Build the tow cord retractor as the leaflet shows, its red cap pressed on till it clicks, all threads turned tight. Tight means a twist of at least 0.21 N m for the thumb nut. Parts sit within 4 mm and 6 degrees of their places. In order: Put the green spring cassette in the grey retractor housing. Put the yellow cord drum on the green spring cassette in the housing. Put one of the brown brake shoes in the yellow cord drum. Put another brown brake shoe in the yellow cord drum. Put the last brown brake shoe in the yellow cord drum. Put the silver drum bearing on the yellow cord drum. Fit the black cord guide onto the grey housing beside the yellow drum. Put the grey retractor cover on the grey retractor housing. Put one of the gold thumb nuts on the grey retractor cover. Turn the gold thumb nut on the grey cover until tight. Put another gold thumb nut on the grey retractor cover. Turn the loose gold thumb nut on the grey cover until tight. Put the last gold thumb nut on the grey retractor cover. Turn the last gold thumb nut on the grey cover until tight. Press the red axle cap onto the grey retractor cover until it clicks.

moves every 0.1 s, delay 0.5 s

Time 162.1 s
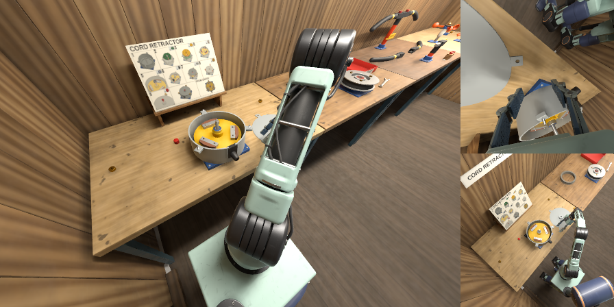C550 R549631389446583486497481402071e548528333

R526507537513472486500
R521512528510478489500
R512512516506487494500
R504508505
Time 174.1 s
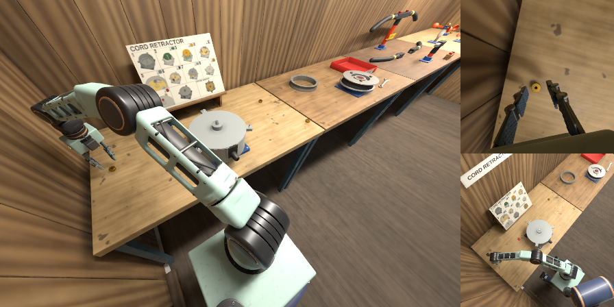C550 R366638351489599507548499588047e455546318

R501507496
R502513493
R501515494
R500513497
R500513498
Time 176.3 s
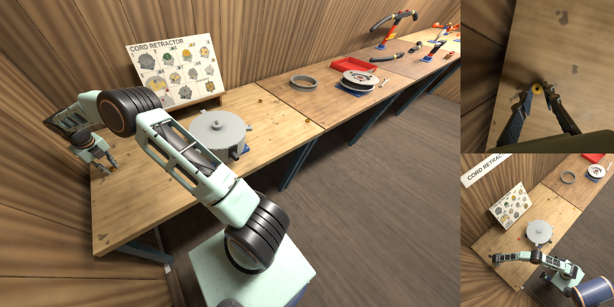C550 R367647349488599507548500588027e454547318

R549474513499493500500e543465508
R556483515499492499500e545468506
R558487515499492499500
R558489515500492499500
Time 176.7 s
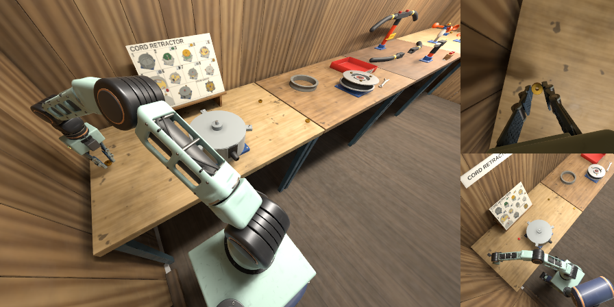C550 R370633350488599507547500588027e458541317

R559489516500492499500
R558489515499492499500
R557489515499492499500
R558489516500492499500
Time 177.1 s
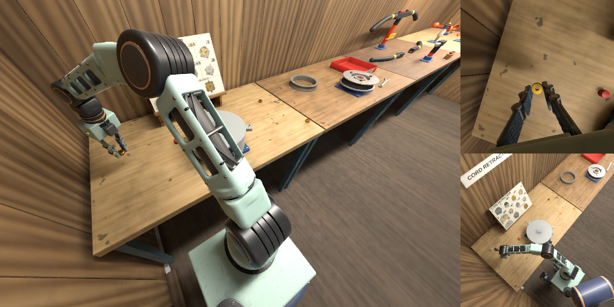C550 R391622355486599505537500593027e475526319

R557489515500492499500
R558489515499492499500
R557489515499492499500
R558489515499492499500
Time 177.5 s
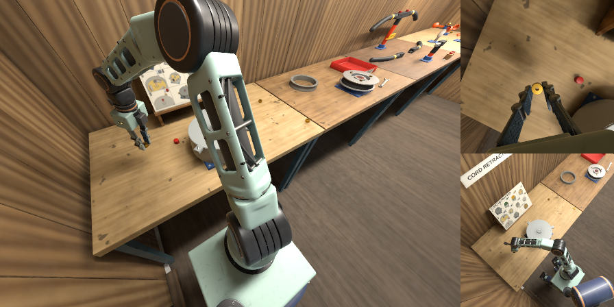C550 R416617362486599504526500597027e494515318

R558489514500492499500
R558489515500491499500
R558488515500491499500
R556488515500492499500
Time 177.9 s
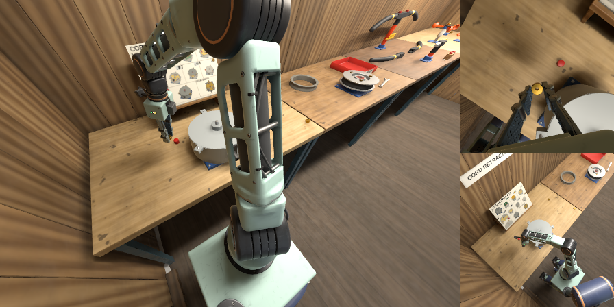C550 R441613369486599502514500599027e509509313

R558488515500492499500e518499497
R559489516500492499500
R558489516499492499500
R557489515499492499500
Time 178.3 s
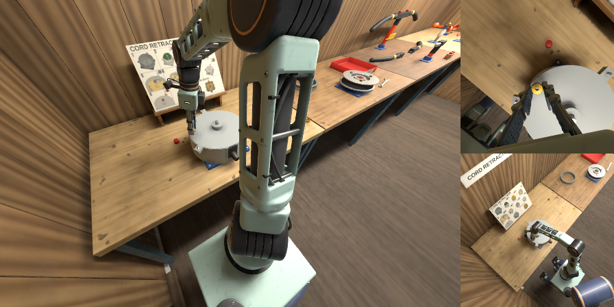C550 R466608376485599500501500600027e519505307

R556489515500492500500
R557489515501492500500
R555491514500492499500
R543503511500494499500
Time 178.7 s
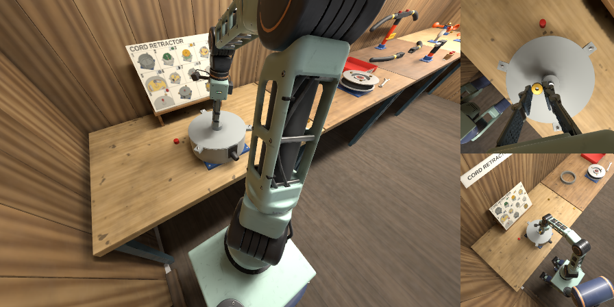C550 R492603383486599499489500599027e526504304

R529515508500496499500
R514515504
R504509501
R499505500
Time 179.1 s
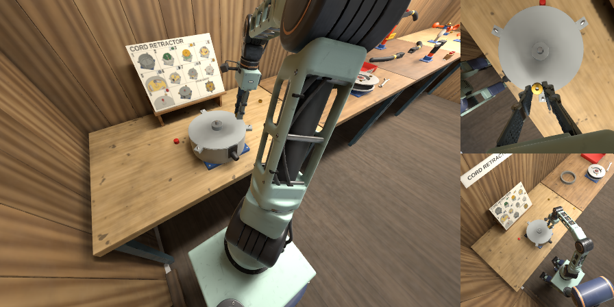C550 R517598390486599497477500597027e533506306

R499504500
R500504500
R500503500
R500502500
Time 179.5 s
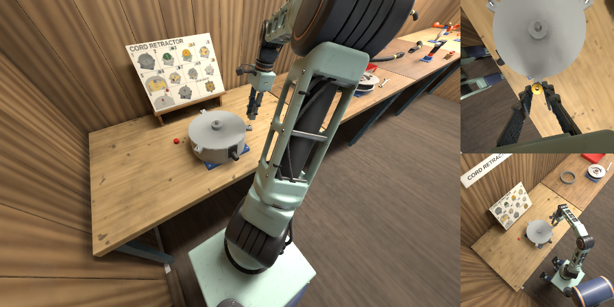C550 R527602393487599496472500596027e539509310

R500502500
R500502500
hold
hold
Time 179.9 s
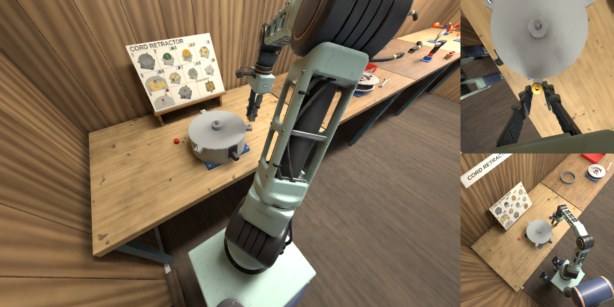C550 R527604393487599496472500596027e539509311

hold
R501510500500500501500
R501518501
R501518501500500501500
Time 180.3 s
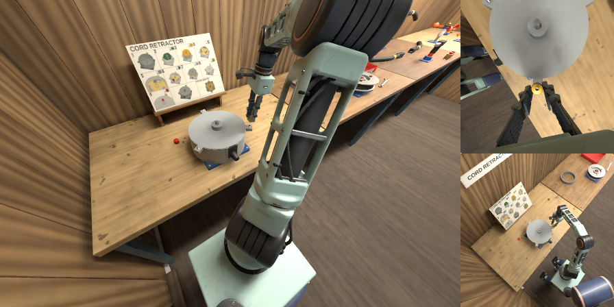C550 R527605393487599496472500596027e539509311

R500511501
R500508500
R500507500
R500506500
R500505501
